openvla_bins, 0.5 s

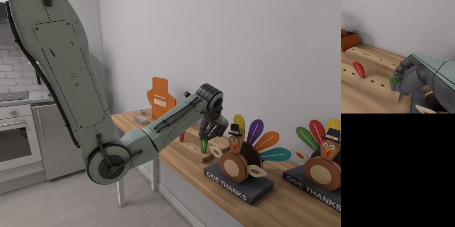R 149 95 797, -25 78 58, 80 -17 58, 16, tips 19 39 149, 31 73 150, 8 74 150, -13 48 80. Base. Camera 429, 0 -96 -28

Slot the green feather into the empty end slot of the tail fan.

128 131 129 128 128 128 15 128 132 128 128 125 128 128 124 128 128 128 128 128 128 128
